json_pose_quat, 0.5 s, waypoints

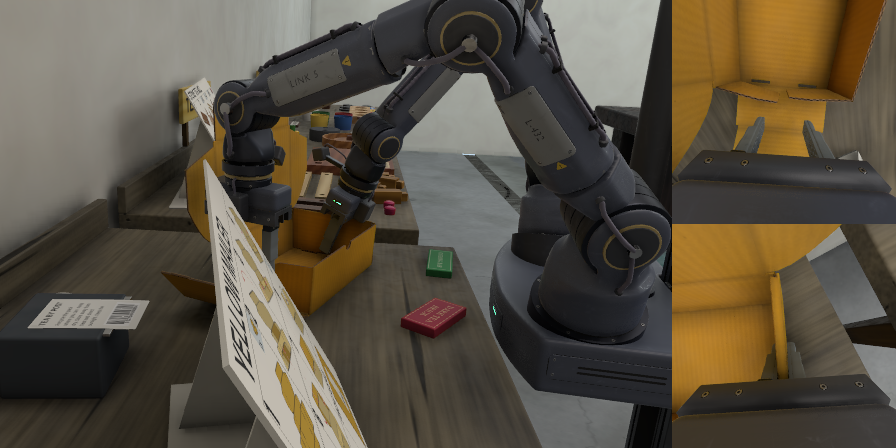R 478 -50 24, 36 -9 -93, -25 -97 0, 9. L 540 236 78, 0 -1 -100, -97 24 -1, 55. Base. Camera 284 1014 394, 16 -94 -29, -98 -18 5
{"right": {"position": [0.478, -0.050, 0.024], "rotation": [0.024, 0.974, -0.124, 0.186], "gripper": 0.009}, "left": {"position": [0.540, 0.236, 0.078], "rotation": [0.001, 0.618, -0.786, 0.005], "gripper": 0.055}, "base": [0.000, 0.000, 0.000]}

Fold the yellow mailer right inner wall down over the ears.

{"right": {"position": [0.478, -0.049, 0.024], "rotation": [0.023, 0.974, -0.124, 0.189], "gripper": 0.004}, "left": {"position": [0.527, 0.182, 0.060], "rotation": [0.000, 0.619, -0.786, 0.004], "gripper": 0.076}}
